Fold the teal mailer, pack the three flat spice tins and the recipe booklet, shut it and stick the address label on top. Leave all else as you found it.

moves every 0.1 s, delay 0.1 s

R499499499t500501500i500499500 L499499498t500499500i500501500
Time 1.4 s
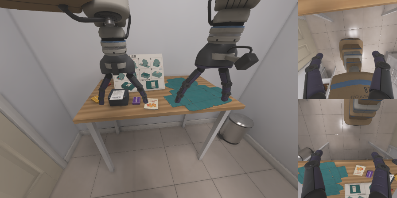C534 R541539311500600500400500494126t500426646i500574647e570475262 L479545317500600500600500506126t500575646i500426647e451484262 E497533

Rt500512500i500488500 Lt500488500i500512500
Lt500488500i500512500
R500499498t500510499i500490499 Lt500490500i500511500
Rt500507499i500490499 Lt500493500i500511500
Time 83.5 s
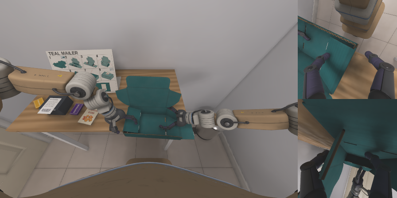C552 R522633321422554532479525405092t500445646i500554646e617561280 L470626303530595493409527467092t500555646i500446647e400537299 E500552

hold
hold
L500500506505511503500t500495500i500501500
Rt500501501 L500500513510522505500i500499500
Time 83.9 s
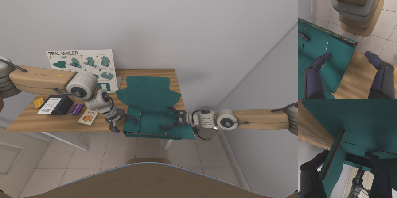C552 R522633321422554532479525405093t500445646i500554646e618561280 L470627304528596495407526474090t500554646i500447647e402536300 E500552

L501501515511524504500
L502502513508520502500t500498500
L502502508504513501500t500498500
L502502503502505502500t500502500
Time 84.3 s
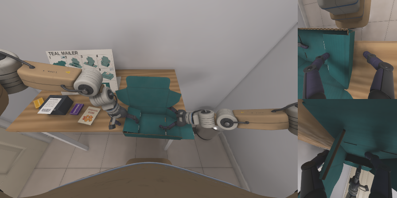C552 R522633321422554532479525405092t500445647i500554646e618561280 L470627310524597498403524505088t500549646i500444647e406535301 E500552

L502502499t500497501i500510501
Ri500502502 L502503498500499502500
L501503496500500502500t500496500i500510500e509497503
L500502496500500503500t500497499i500508500e507498502
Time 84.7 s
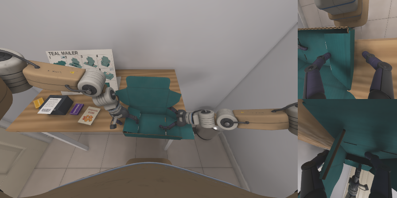C552 R522633321422554531479525405092t500445647i500554647e618561280 L471629309522598499403522505080t500547647i500450647e409535302 E500552

Rt500500499i500502501 L500501495t500497499i500507500e508500503
L500502495500500503500t500497500i500508500
L499501496t500497500i500508500
L499502495500500503500t500495500i500510500
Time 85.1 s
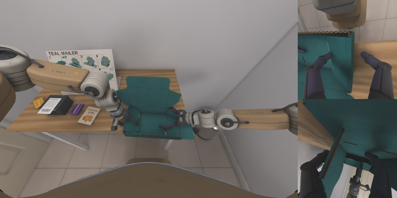C552 R522633321422554531479525405092t500445646i500554647e618561280 L471629308518598499402518505072t500543646i500454647e411534303 E500552

Ri500503500 L499502495500500503500t500494500i500510500
L499502495500500503500t500494500i500510500
L499502496t500495499i500510499
L498502496500500502500t500495499i500510499
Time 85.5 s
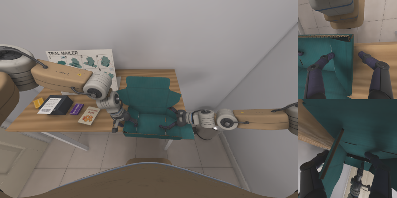C552 R522633321422554532479525405092t500445646i500554647e617561280 L471630306515599499401515505059t500536646i500460647e414534303 E500552

Rt500500501 L498502496501500503500t500495500i500510499
L498501497501501503500t500495500i500510499
L498501498500501502500t500496500i500509499
L498501499t500496500i500509499
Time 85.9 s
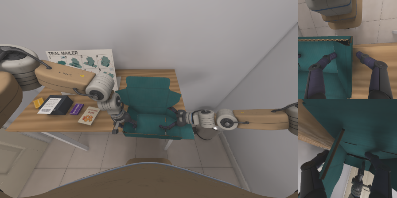C552 R522633321422554532479525405093t500445646i500554647e617561280 L470631305512599500401512506048t500530645i500465646e415534304 E500552

L498501499500500501500t500496500i500509499
L497501499500500500500i500509499
Rt500501500 L497502499500500497500t500497500i500509499
L498502500500500493500t500497500i500509499
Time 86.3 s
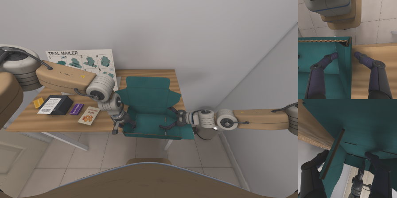C552 R522633321422554532479525405093t500445646i500554646e617561280 L469632305513599499401513506039t500525645i500470646e414535303 E500552

L498501500t500497500i500509499
Lt500496499i500510498
Lt500495499i500512498
Lt500494499i500513497
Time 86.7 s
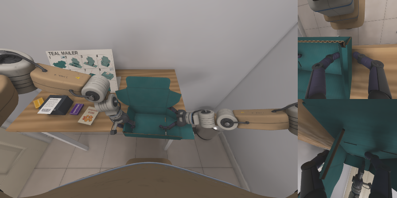C552 R522633321422554532479525405092t500445646i500554646e618561280 L469633305517599499402517506029t500521644i500475646e411536303 E500552

L499498500t500494499i500513497
Rt500500499 L498497500t500493498i500513496
Lt500492498i500513496
Lt500492498i500514496
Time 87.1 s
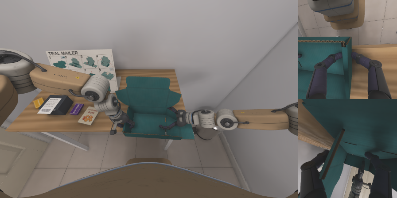C552 R522633321422554532479525405092t500445646i500554646e618561280 L469632305517599499402517506019t500516644i500481645e411536303 E500552

Lt500491497i500516495
Lt500490497i500518494
Lt500489496i500519493
Rt500500501 Lt500488495i500521492
Lt500487495i500522491
L499497499t500486494i500523490
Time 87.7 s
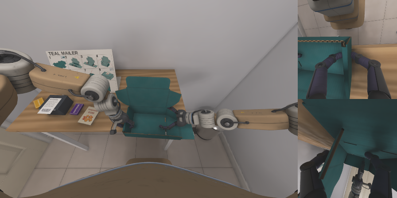C552 R522633321422554532479525405093t500445646i500554646e618561280 L469632305517599499402517506017t500515645i500481646e411536303 E500552

L499496499t500485494i500524490
L499495500t500484493i500526489
Ri500502501 L499494500t500483493i500527488
L499494499t500482492i500529487
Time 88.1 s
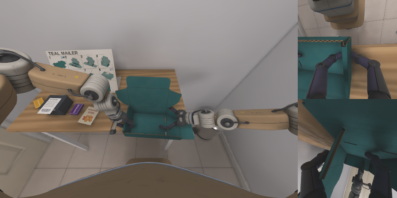C552 R522633321422554532479525405092t500445646i500554646e618561280 L469631305517599499402517506016t500514645i500482646e410535302 E500552

L499494499t500481491i500530485
Rt500501500 Lt500480491i500531485
Lt500480490i500531484
Lt500479489i500531484
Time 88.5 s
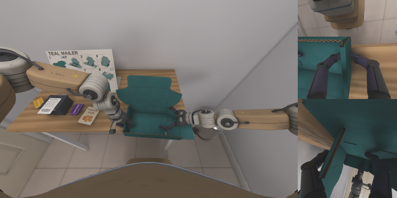C552 R522633321422554531479524405092t500445646i500554646e618561280 L469631305517599499402517506009t500513645i500487645e410535302 E500552

Ri500503501 L500497499500500499500t500477488i500530483
Lt500477487i500526485
hold
R503511501i500495501 Lt500476486i500528483
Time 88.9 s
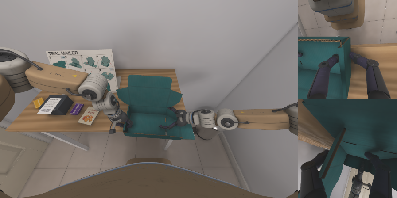C552 R522633321422554531479524405092t500445646i500554646e618561280 L469631305517598499402517506003t500511644i500491644e410535302 E500552

R504505504i500488500 L501497499500500498500
R505498507 L500497499500500496500t500474485i500530481
R510495507i500487500 L498498499500500495500i500532480
R514492503i500487500 L498498499500500495500t500474485i500533479
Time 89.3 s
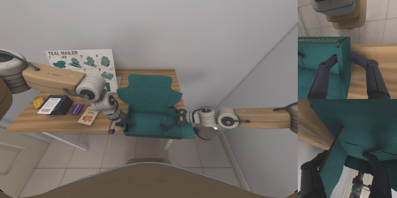C552 R524632322424556533479527406081t500446646i500544646e619559279 L469630305522598499403522506003t500509644i500490644e406535300 E500552

R524492498t500499500i500488500 Lt500474484i500534478
R533493494i500488500 Lt500473484i500536477
R540494492i500488500 Lt500473483i500537475
R542492491498502501500i500488500
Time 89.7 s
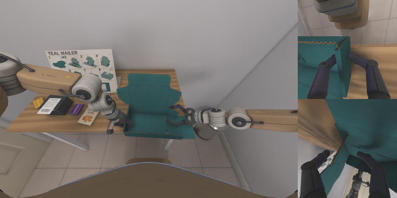C552 R537630321424556534479529407068t500445646i500530646e627555272 L468630305524597499403524506003t500509644i500489645e404536300 E500552

R529481486489510504500t500512500i500492499e521481477 Lt500472482i500538473
R512468481479518508500t500529498i500475491e518479479
R494461479472523510500t500512500i500497501
R481461481469526511500t500511500i500503502
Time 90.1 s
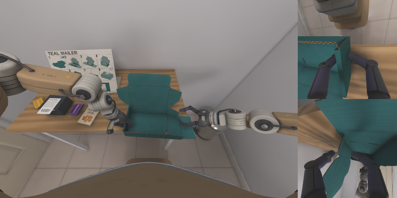C552 R544618314427558536457501410029t500466646i500511643e635547262 L468630305524597499403524506003t500509644i500489645e404536300 E500552

R469466485468528512500t500511501
R460474490468528512500t500512500
R454484496471525511500t500505499i500495499
R451493502474522509500t500514494i500477490e463500551
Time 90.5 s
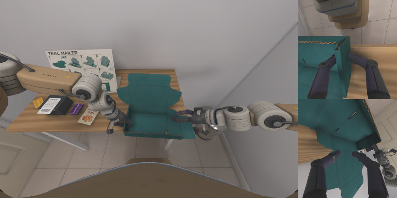C552 R529608310431563537430457443026t500475646i500519646e629545272 L468630305524597499403524506003t500509644i500489645e404536300 E500552

R450498505476520508500t500504500i500501501e454498552
R450499505477520508500t500508498i500494498e450497547
R451499505477520509500t500497503i500513505e448496539
R450499505477521509500e445498533
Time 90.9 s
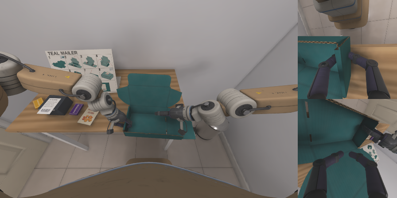C552 R508608312434567534426435484011t500483644i500511644e609544292 L469630305524597499403524506003t500509644i500489645e404536300 E500552

R451499505478520508500
R450500505479518507500
R451500506483514506500t500499500
R452499508488510504500e451503510
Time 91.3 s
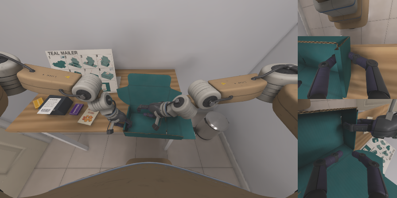C552 R487609315435570531433429522023t500480646i500520647e587545301 L469630305524597499403524506003t500509644i500489645e405536300 E500552

R453499509494506502500e453501507
R455501509e455502503
R467505505e467505500
R481507502
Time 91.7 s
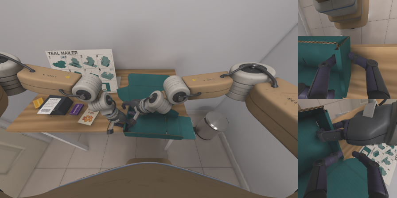C552 R469610319436571530436429530024t500479646i500520647e569546303 L469630305524597499403524506003t500509644i500489645e405536300 E500552

R493510500
R500512499
R504513498
R505513497
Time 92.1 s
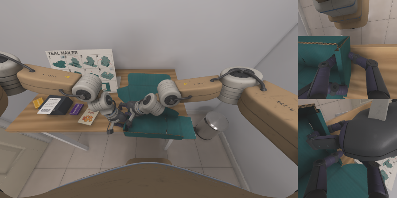C552 R467615319436570530436429529019t500484645i500520647e566550302 L469630305524597499403524506003t500509644i500490645e405536300 E500552

R506514497 L501499499
R506514497t500490504 L501500500
R505512498t500485505 L501499500
Rt500480507
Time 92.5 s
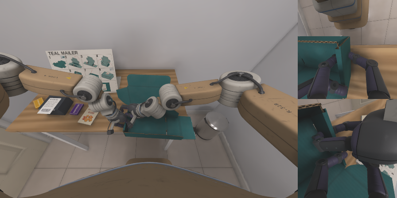C552 R468617319435570530436429529009t500494641i500520647e568552302 L469631305524597499403524506003t500509644i500489645e405537300 E500552

Rt500476508
Rt500473508
Rt500470508
Rt500467508
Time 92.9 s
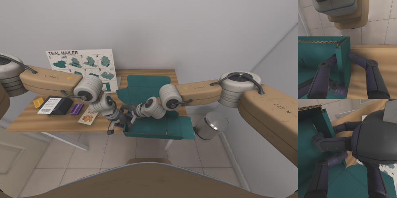C552 R468617319435570530437428529011t500492641i500520647e568552302 L469632305524597499403524506003t500509644i500489645e405537300 E500552

Rt500466508
Rt500464508
R504508500t500463508
R503501501t500461507 L500496500
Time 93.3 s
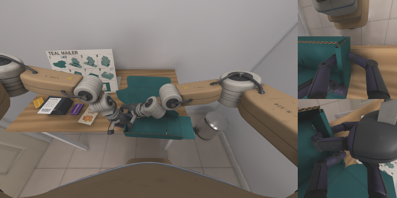C552 R468616319435570531437428529015t500488643i500520647e568552302 L469632305524597499403524506003t500509644i500489645e405537301 E500552

R501493501t500460506e499492502
R500483501t500462504e498486503 L500497500
R501476499e499484503 L499498499
R511475496t500480500e510485503
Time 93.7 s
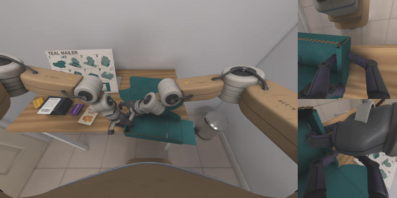C552 R467609319436570531436429529045t500458649i500520647e567546303 L469632305525597499403525506003t500508643i500489645e405537300 E500552

R523478494t500494500e523486503
R537486493t500520499e536489501
R546493491t500527498
R551498491500498501500t500523497
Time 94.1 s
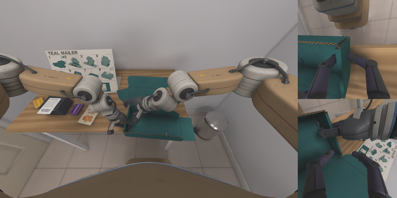C552 R481603317436570531436429529036t500467648i500520647e580542303 L469632305524597499403524506002t500508643i500489645e405537300 E500552

R551500493500495501500t500512498
R551501495500492501500
R549501497500490501500e555498477
R531501498500493500500
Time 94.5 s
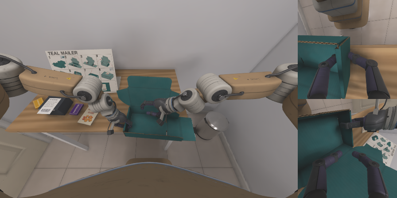C552 R502604315432569524435428523024t500479646i500520647e604543295 L468632305524597499403524506002t500508643i500489645e404537300 E500552

R510500499500497500500
hold
hold
hold
